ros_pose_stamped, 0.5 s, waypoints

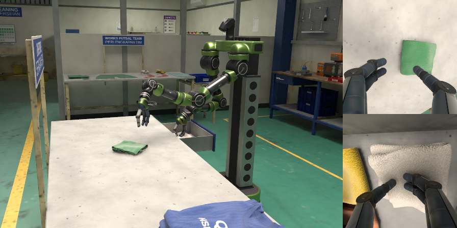R 368 -126 672, 18 2 -98, -98 -10 -18, 14, tips 0 -16 145, 12 15 147, -12 15 146. L 795 396 932, 11 12 -99, 64 75 16, 56, tips 0 37 145, 12 -36 147, -12 -36 147. Base. Camera 1231 2202 1441, -31 -92 -23, -95 32 1
right_pose: {position: {x: 0.3683, y: -0.1262, z: 0.6718}, orientation: {x: -0.739, y: 0.668, z: -0.060, w: 0.065}}
right_gripper: {position: 0.0145}
right_thumb: {thumb_x: 0.0000, thumb_y: -0.0163, thumb_z: 0.1454}
right_index: {index_x: 0.0115, index_y: 0.0153, index_z: 0.1467}
right_middle: {middle_x: -0.0115, middle_y: 0.0153, middle_z: 0.1462}
left_pose: {position: {x: 0.7953, y: 0.3961, z: 0.9324}, orientation: {x: 0.342, y: 0.936, z: 0.075, w: 0.029}}
left_gripper: {position: 0.0562}
left_thumb: {thumb_x: 0.0000, thumb_y: 0.0370, thumb_z: 0.1451}
left_index: {index_x: 0.0115, index_y: -0.0363, index_z: 0.1467}
left_middle: {middle_x: -0.0115, middle_y: -0.0362, middle_z: 0.1466}
base: {forward: 0.0000, left: 0.0000, turn_left: 0.000}

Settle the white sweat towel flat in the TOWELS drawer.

right_pose: {position: {x: 0.3682, y: -0.1245, z: 0.6899}, orientation: {x: -0.718, y: 0.691, z: -0.056, w: 0.063}}
right_gripper: {position: 0.0482}
right_thumb: {thumb_x: 0.0000, thumb_y: -0.0293, thumb_z: 0.1454}
right_index: {index_x: 0.0115, index_y: 0.0358, index_z: 0.1464}
right_middle: {middle_x: -0.0115, middle_y: 0.0372, middle_z: 0.1465}
left_pose: {position: {x: 0.7955, y: 0.3960, z: 0.9323}, orientation: {x: 0.342, y: 0.936, z: 0.075, w: 0.029}}
left_gripper: {position: 0.0568}
left_thumb: {thumb_x: 0.0000, thumb_y: 0.0377, thumb_z: 0.1452}
left_index: {index_x: 0.0115, index_y: -0.0362, index_z: 0.1468}
base: {forward: -0.0001, left: 0.0000, turn_left: 0.000}
